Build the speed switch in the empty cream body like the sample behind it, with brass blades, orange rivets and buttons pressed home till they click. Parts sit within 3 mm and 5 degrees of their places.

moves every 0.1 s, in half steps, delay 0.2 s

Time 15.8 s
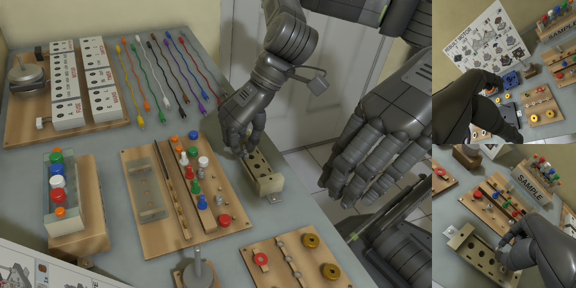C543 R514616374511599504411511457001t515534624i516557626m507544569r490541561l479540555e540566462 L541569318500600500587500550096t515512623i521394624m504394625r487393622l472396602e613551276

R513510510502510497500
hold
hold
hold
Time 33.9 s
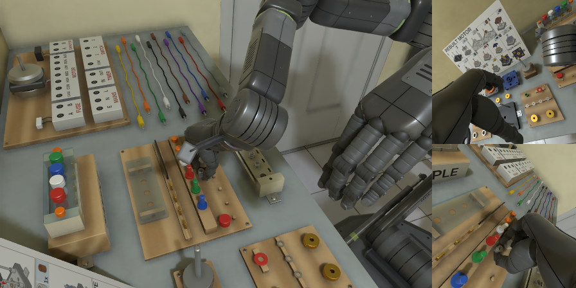C543 R493622365497600505443494582009t515529624i515564625m506543574r490540566l479539559e535556414 L542570318500600500587500550096t515512623i521394624m504394625r487393622l472396602e613551276

hold
Rt499505500i500496500
hold
Rt500505500i500495500
Rt500505500i500495500
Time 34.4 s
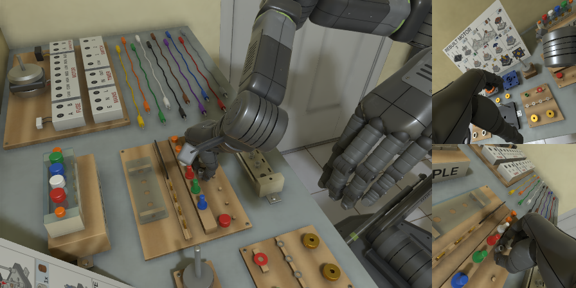C543 R493623366497600505443494582007t515531624i515563625m506543574r490540566l479539559e535557415 L542570318500600500587500550096t515512623i521394624m504394625r487393622l472396602e613551276

Rt500505500i500495500
Rt500501499i500499499
Rt501504498i501496498m500500498r500500499l500500499
Rm500500497r500500497l500500497
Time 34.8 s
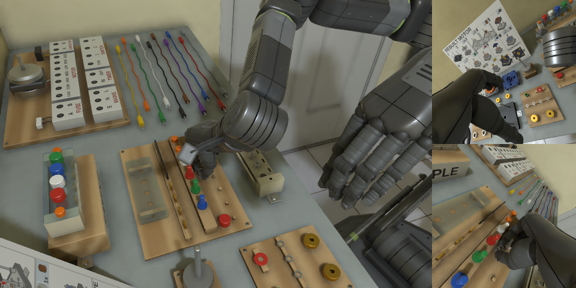C543 R493623366497600505443494582001t515535625i516559626m506543574r490540566l479539559e535557415 L542569318500600500587500550096t515512623i521394624m504394625r487393622l472396602e613551276

Rt501506499i501495499m500500497
Rm500500497r500500497
R503492499t500505499m500500497r500501498l500500498
R504482500500498500500
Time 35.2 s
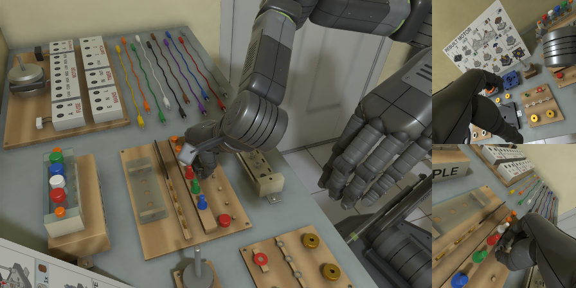C543 R493623366497600505443494582000t515536624i516559625m506544571r490540563l479540557e535557415 L542570318500600500587500550096t515512623i521394624m504394625r487393622l472396602e613551276

R509476501500492500500
R516478500499484497500
R524484498499476495500
R530488497499470495500
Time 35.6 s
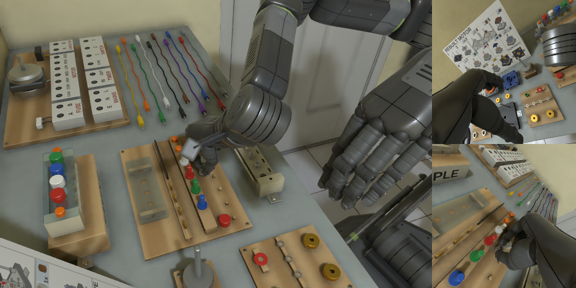C543 R494620366497600505440494580000t515536624i516559626m507544569r491541561l479540555e535555415 L542570318500600500587500550096t515512623i521394624m504394625r487393622l472396602e613551276

R532490498499464495500
R532490498499462495500
R532492498497462493500
R532492498497462493500
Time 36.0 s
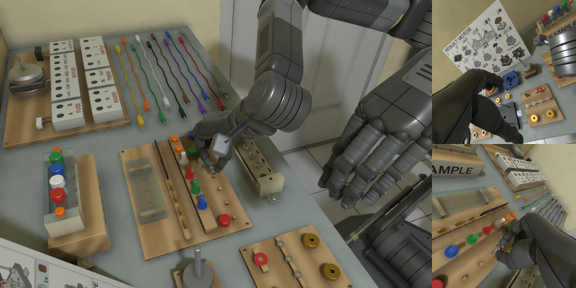C543 R499618365500600503424497565000t515536624i516559626m507544569r491541561l479540555e535553421 L542569318500600500587500550096t515512623i521394624m504394625r487393622l472396602e613551276

R531494500497460493500
R529494499497460493500
R529496499498460492500
R527494498499462495500
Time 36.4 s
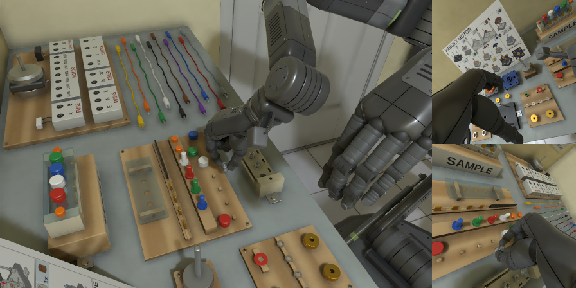C543 R505617365503600502410502543000t515536624i516559626m507544569r491541561l479540555e535551429 L542569318500600500587500550096t515512623i521394624m504394625r487393622l472396602e613551276

R529494499499462495500
R529496499497460493500
R529496499497460493500e506496534
R529498499497462493500
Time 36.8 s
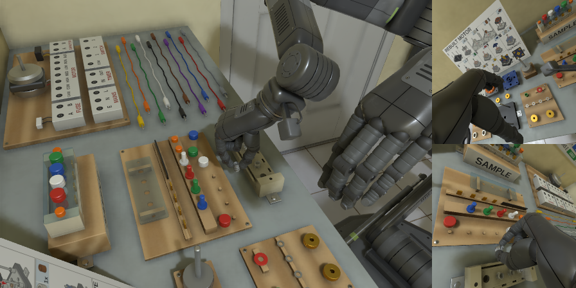C543 R510617364507600502402507517000t515536624i516559626m507544569r491541561l479540555e535551436 L542570318500600500587500550096t515512623i521394624m504394625r487393622l472396602e613551276

R533496496497462493500
R534498497498460492500
R533498496499462495500
R532502498499466495500
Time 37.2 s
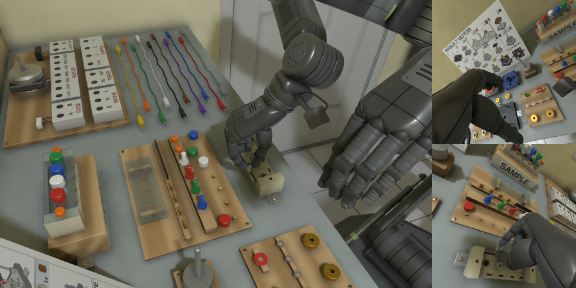C543 R516617364511599503401511490000t515536624i516559626m507544569r491541561l479540555e537551443 L542570318500600500587500550096t515512623i521394624m504394625r487393622l472396602e613550276

R527504498499474495500
R522508499498482496500
R513506498498490499500
hold
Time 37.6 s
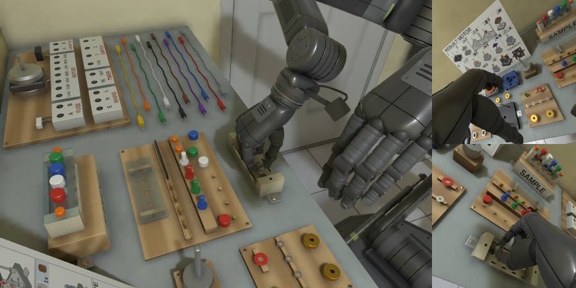C543 R521617364514599505405514471000t515536624i516559626m507544569r491541561l479540555e537552448 L542570318500600500587500550096t515512623i521394624m504394625r487393622l472396602e613551276

hold
R503498499
Rt501505499r499500499l500501500
hold
R503502499
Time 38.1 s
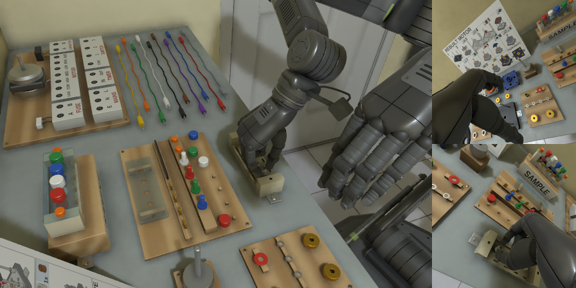C543 R522618364514599504407515466000t515536624i516559626m507544569r490541561l479540555e537553449 L542570318500600500587500550096t515512623i521394624m504394625r487393622l472396602e613551276

R503506499
R503508499
R502506501
R502502501499500506500
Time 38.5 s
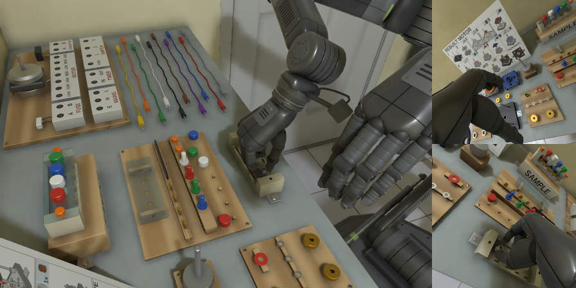C543 R522620364514599505407515467000t515536625i516559626m507544569r490541561l478540555e537553448 L542569318500600500587500550096t515512623i521394624m504394625r487393622l472396602e613550276

R504500500496500514500
R506500501494500522500
R510500503492500525500
R510502503492500521500
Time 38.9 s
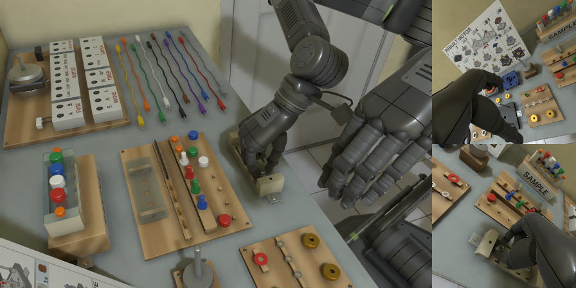C543 R522621364508600503406509466000t515536625i516559626m507544569r490541561l478540555e537554449 L541570318500600500587500550096t515512623i521394624m504394625r487393622l472396602e613550276

R509502501494500515500
R505502499497500510500
hold
R503498499
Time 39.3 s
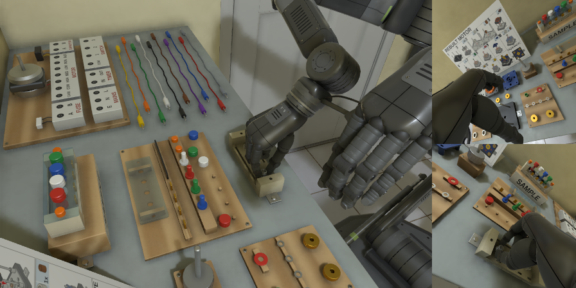C543 R523621364495600498406495466000t515536625i516559626m507544569r490541561l478540555e537555450 L542569318500600500587500550096t515512623i521394624m504394625r487393622l472396602e613551276

hold
hold
Rt501502499i500497499
Rt499500500i500499500
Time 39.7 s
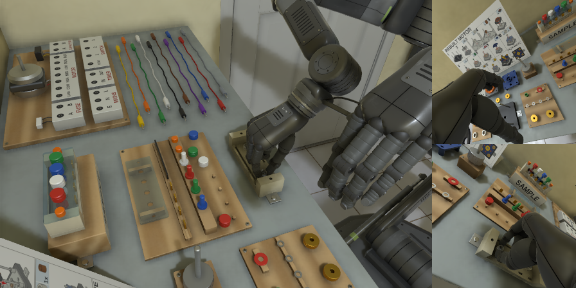C543 R523621364494600498406494466000t515536625i516559626m507544569r490541561l478540555e537556450 L542570318500600500587500550096t515512623i521394624m504394625r487393622l472396602e613551276

Rt500499500i500501500
Rt500499500i500502500
Rt500498500i500503500
Rt500497500i499503500
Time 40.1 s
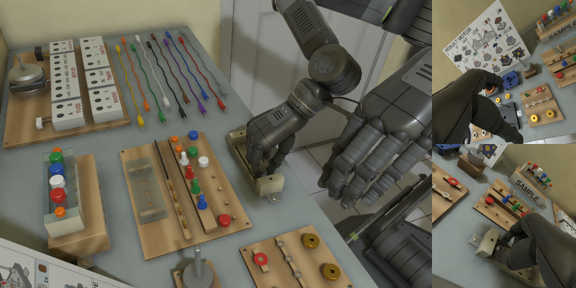C543 R523621364494600498406494466002t515534625i516559626m507544569r490541561l478540555e537556450 L542570318500600500587500550096t515512623i521394624m504394625r487393622l472396602e613551276

Rt500495500i499504500m500500502r500500502l500500501
Rr500499503l500500502
Rm500500502r500499504
Rm500500502r500500502l500500502
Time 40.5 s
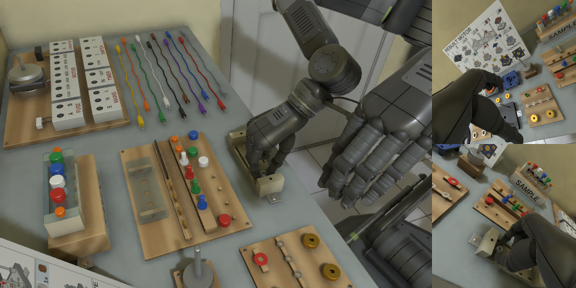C543 R523621364494600498406494466008t515530625i515563626m507544570r490541562l478540555e537556450 L542570318500600500587500550096t515512623i521394624m504394625r487393622l472396602e613551276

R503494499m500500502r500500502
R503488499m500500502
R503482499m500500502l501500501
R503478499r500500501
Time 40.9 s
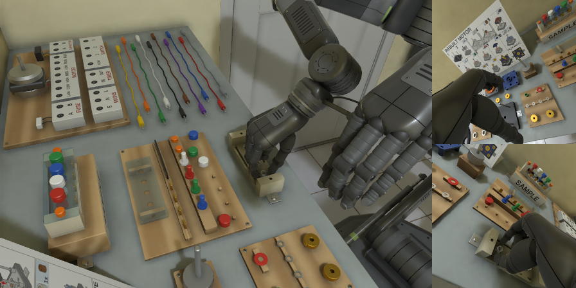C543 R523621364494600498406494466010t515529625i515564626m507544572r490540565l478540558e537555450 L542570318500600500587500550096t515512623i521394624m504394625r487393622l472396602e613551276

R503480499l501499501
hold
hold
Rl500499501
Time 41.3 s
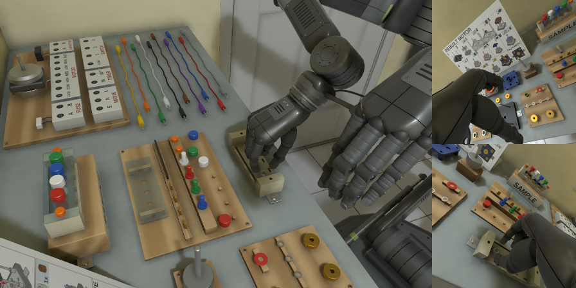C543 R523618364494600498406494466010t515529625i515564626m507543574r490540566l479540559e537554450 L542569318500600500587500550096t515512623i521394624m504394625r487393622l472396602e613551276

hold
R500496500t500504500i500496500
R489490503t500504499i500497499e503490507
R473484507t501506499i501495499m500500498r500501498l501501498
R451478512500502500500t500501500i500499500m499500501r500501500l501500500
R430476516499504502500t500504499i500496499m500500499r500500499l500500499
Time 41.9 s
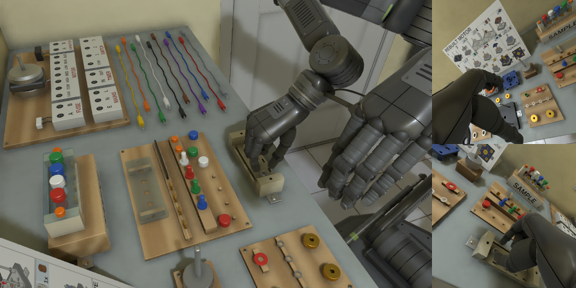C543 R522617364494600498406494466006t515531625i515562626m507543574r490540566l478539560e538553451 L542570318500600500587500550096t515512623i521394624m504394625r487393622l472396602e613551276

R408476522499506502500i500497499m500500498r500500498l500500498
R395478524501508503500t499500500i500500501m500500501r500500501l500500501
R389482527501510503500t500502500i500499500m499500500r500500499l501500500
R389490527500510504500m500500498r500500498l500500499
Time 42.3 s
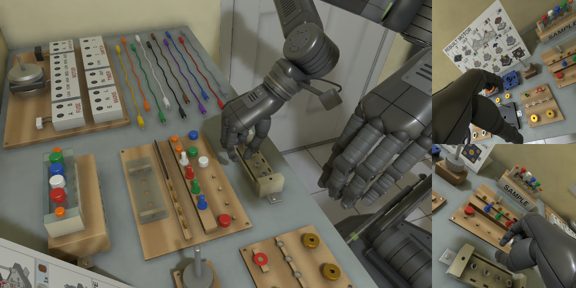C543 R509613367494600498405493468000t515535624i516558624m507544573r490540565l479539558e539553455 L542570318500600500587500550096t515512623i521394624m504394625r487393622l472396602e613551276

R390500525498508503500t501500500i500499500m500500501r500500501l500500501
R392508524498506503500t500498501i500501501e491510483
R413526521500506504500m500500502r500500502
R437540516i500501500m500500501
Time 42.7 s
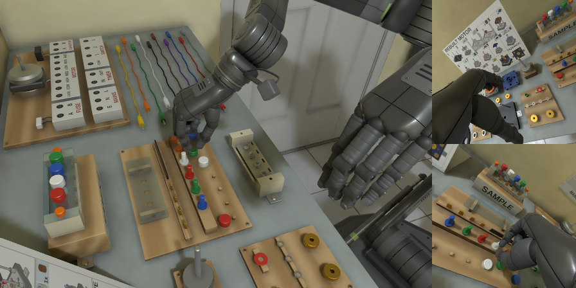C543 R486612372493600498404492474000t515537624i516557625m506544572r490540564l479539558e539555455 L541570318500600500587500550096t515512623i521394624m504394625r487393622l472396602e613551276

R468546507501504503500
R488538500499502502500
R501520498
R503506499
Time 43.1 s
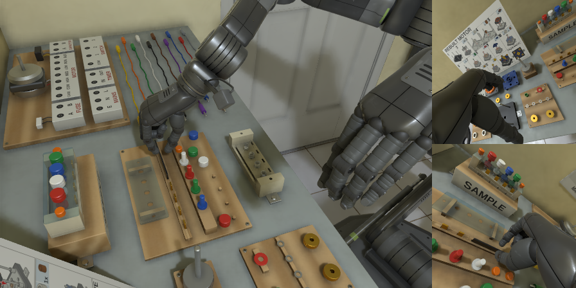C543 R472619375491600498403491477002t515534625i516559625m506543574r490540566l479539560e537558452 L541570318500600500587500550096t515512623i521394624m504394625r487393622l472396602e613551276

hold
hold
hold
Rt500506499i500496500
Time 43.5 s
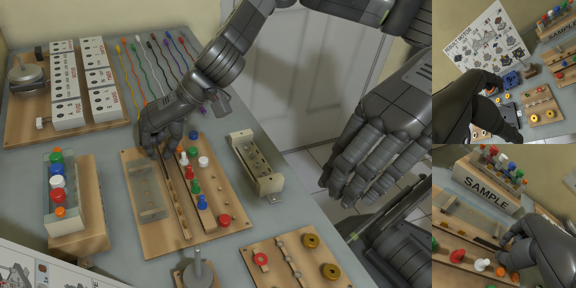C543 R472622375491600498403490478002t515534625i516559625m506543574r490540566l479539560e537560451 L542569318500600500587500550096t515512623i521394624m504394625r487393622l472396602e613551276

hold
Rt500506500i500495500
Ri501495500
Rt500500499i500498500
Rt500504498i501494498m500500498r500500499l500500499
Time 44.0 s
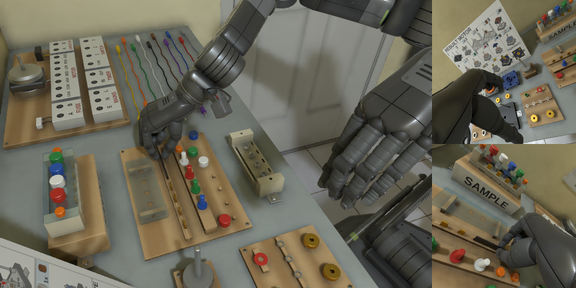C543 R472622375491600498403490478000t515539624i516556626m506543574r490540566l479539560e537560451 L541570318500600500587500550096t515512623i521394624m504394625r487393622l472396602e613551276

Rt501508496i501492496m500500497r500500497l501500497
Rt501508497i501493497m500500497
Rt501509497i501493497m500500497r500500497l501501497
Rt501508498m500500497r500500497l501501497
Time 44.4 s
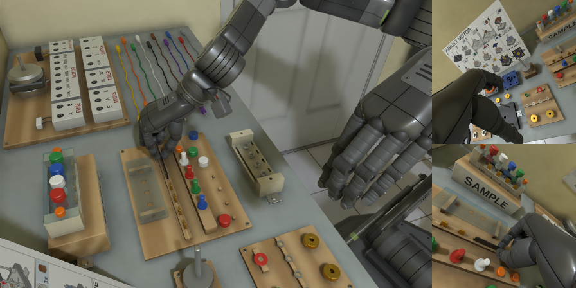C543 R472622375491600498403491478000t515539624i516553625m506543573r490540565l478539559e537560451 L541570318500600500587500550096t515512623i521394624m504394625r487393622l472396602e613551276

R503488499m500500497
R503474499m500500497r500500497l500500498
R513458498
R527444498m500500497r500501497l500500498
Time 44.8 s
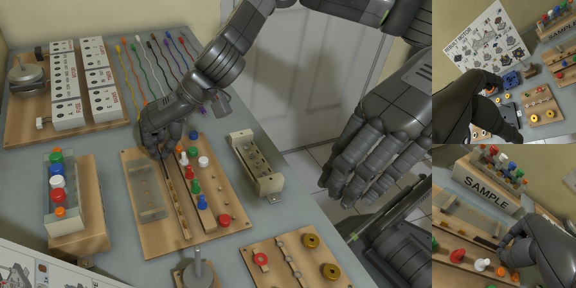C543 R472622375491600498403491478000t515540624i516554625m506544569r490540561l479540555e537560451 L541570318500600500587500550096t515512623i521394624m504394625r487393622l472396602e613551276

R551438496
R576442494m500500497r500501498l500501498
R596454492
R606468491m500501498r500501498e513478517
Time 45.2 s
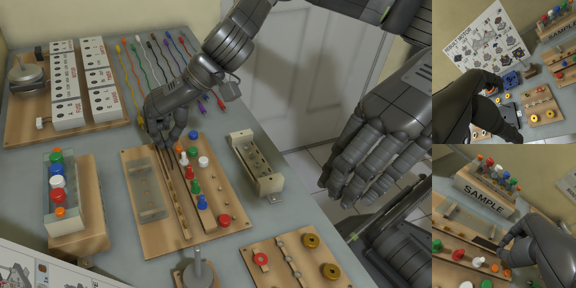C543 R476612375491600497403490478000t515540624i516554625m506544566r490541558l479540553e538556454 L541569318500600500587500550096t515512623i521394624m504394625r487393622l472396602e613551276

R611484489e510482511
R611500489m500501498r499501499l500501499e506488506
R601518490e500500500
R582532491e496504495
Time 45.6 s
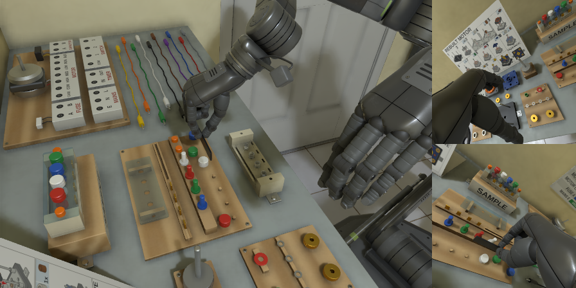C543 R496606374490599497403490478000t515540624i516554625m506545564r490542556l478541552e541552458 L542569318500600500587500550096t515512623i521394624m504394625r487393622l472396602e613550276

R560542494e493506491
R534540497e493510491
R514528499
R507514500
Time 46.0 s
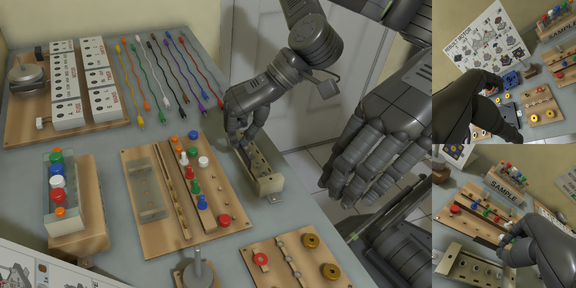C543 R512612372490599498403490478000t515540624i516554625m506545562r490542556l478542551e540552458 L542569318500600500587500550096t515512623i521394624m504394625r487393622l472396602e613551276

hold
hold
hold
R504502500
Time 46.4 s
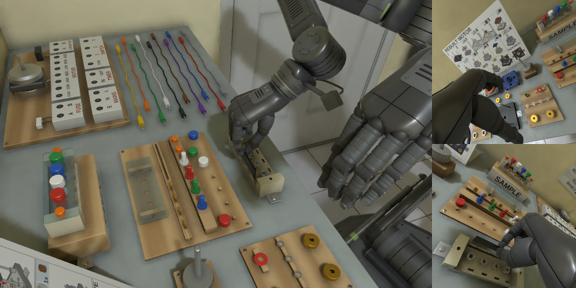C543 R514616372491600498403490478000t515540624i516554625m506545562r490542556l478542551e540554457 L541569318500600500587500550096t515512623i521394624m504394625r487393622l472396602e613551276

R509508501499498502500
R511512502
R510510503499500502500
R506508501
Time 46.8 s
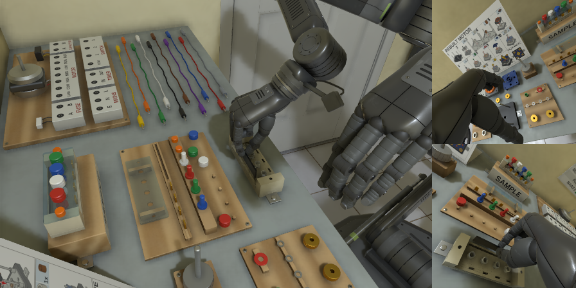C543 R514617372490600498403490477000t515540624i516554625m506545562r490542556l478542551e540554457 L542569318500600500587500550096t515512623i521394624m504394625r487393622l472396602e613551276

R504508500
R503508499
R501508498501500498500
R501508498
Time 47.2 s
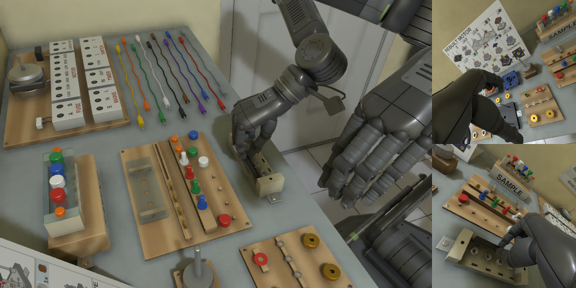C543 R515619373490599497403489477000t515540624i516554625m506545562r490542556l478542551e540555457 L542569318500600500587500550096t515512623i521394624m504394625r487393622l472396602e613551276

R501508498501500498500
hold
hold
hold
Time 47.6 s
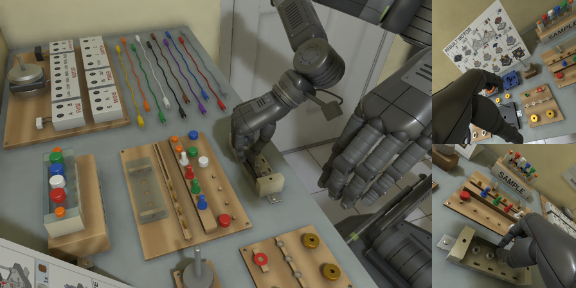C543 R515621373491600498403491477000t515540624i516554625m506545562r490542556l478542551e539556457 L541570318500600500587500550096t515512623i521394624m504394625r487393622l472396602e613551276

Rt501506498i501494498r500501500
Rt500502499i500498499
Rt500499500i500501500r500499500
Rt500499500i500501500r500499500
Rt500498500i500502500
Rt500498500i499502500
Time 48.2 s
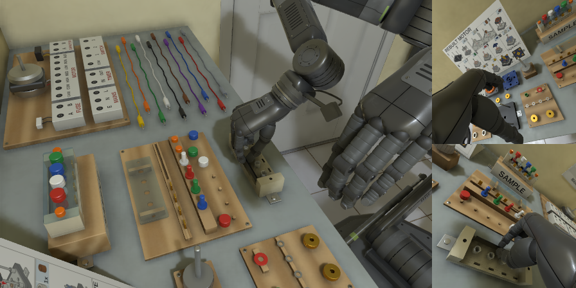C543 R515621373491600498403491477000t515539624i516555625m506545562r490542556l478542551e539556457 L542569318500600500587500550096t515512623i521394624m504394625r487393622l472396602e613551276

hold
Rt500498500m500499503r500499502l500499502
Rt500498500i500502500m500499504r500499503l500499503
Rm500499508r500499507l501498506
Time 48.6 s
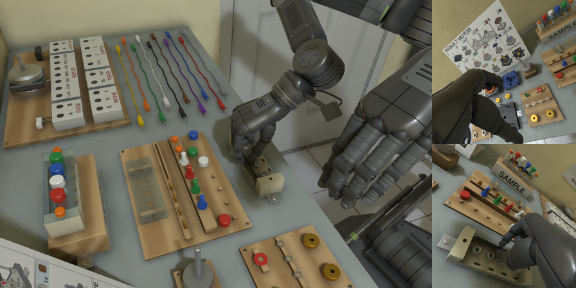C543 R515621373491600498403491477000t515537624i516557625m506545562r490542556l478542551e539556457 L542569318500600500587500550096t515512623i521394624m504394625r487393622l472396602e613551276

Rm500500505l501499504
Rm500500503l500500503
Rm500500502r500500502l500500502
Rm500500502r500500502
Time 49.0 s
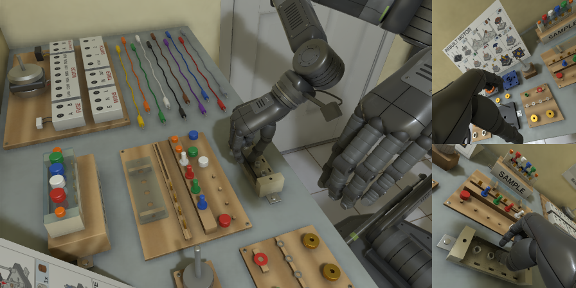C543 R515621373491600498403491477001t515535624i516559625m507544569r490540563l478540556e539556457 L542570318500600500587500550096t515512623i521394624m504394625r487393622l472396602e613551276

R503490499m500500502r500500502
R503476499m500500502r500500502l501500501
R493462496m500500502
R477452488m500500502
R453452477l500499501
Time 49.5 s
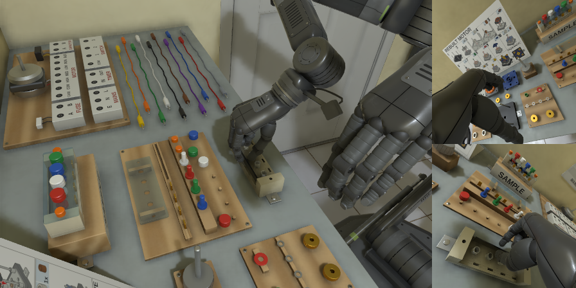C543 R515620373491600498403491477001t515536624i516559625m507544572r490540565l478540558e539556457 L541570318500600500587500550096t515512623i521394624m504394625r487393622l472396602e613551276

R429458467
R412470459e489484456
R405482457
R405496457
